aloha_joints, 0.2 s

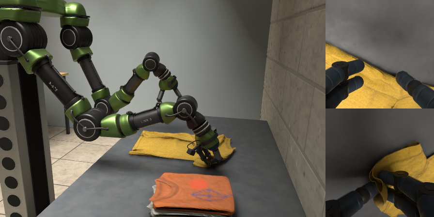R joints 4 33 77 -2 -71 -132, 747 -210 830, 19 44 -88, -75 64 16, 0, tips 0 -6 143, 12 6 145, -12 6 146. L joints -15 20 121 -21 -99 -159, 566 136 933, 9 0 -100, 95 29 9, 39, tips 0 29 146, 12 -27 147, -12 -27 147. Torso joints 508. Base. Camera 677 -1136 1268, -11 96 -26, 99 12 1
[-0.262, 0.342, 2.111, -0.372, -1.726, -2.771, 0.31, 0.000, 0.029, 0.146, 0.012, -0.027, 0.147, -0.012, -0.027, 0.147, 0.071, 0.578, 1.344, -0.038, -1.242, -2.296, 0.00, 0.000, -0.006, 0.143, 0.012, 0.006, 0.145, -0.012, 0.006, 0.146, 0.508, 0.000, 0.000, 0.000]

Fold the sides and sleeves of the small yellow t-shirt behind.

[-0.262, 0.340, 2.113, -0.372, -1.728, -2.765, 0.31, 0.000, 0.028, 0.146, 0.012, -0.027, 0.147, -0.012, -0.027, 0.147, 0.070, 0.579, 1.347, -0.038, -1.246, -2.296, 0.00, 0.000, -0.002, 0.141, 0.012, 0.003, 0.144, -0.012, 0.002, 0.144, 0.508, 0.000, 0.000, 0.000]
